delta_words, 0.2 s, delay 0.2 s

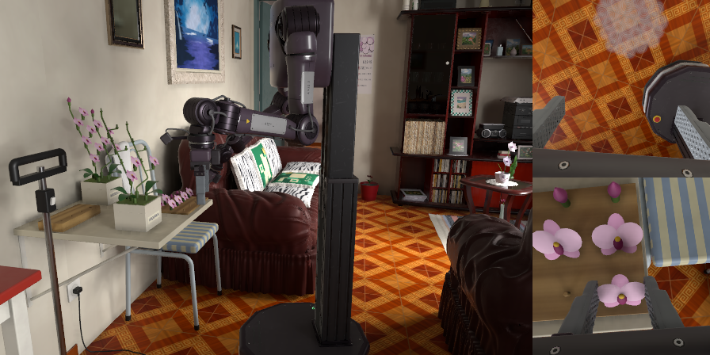R -292 502 1837, -49 87 11, 21 0 98, 44. L -161 290 1046, 0 100 0, -6 0 100, 110. Base. Camera 542, 0 23 97, 100 0 0

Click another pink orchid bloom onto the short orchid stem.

R down 1 close 4 L right 0 tipaway 0
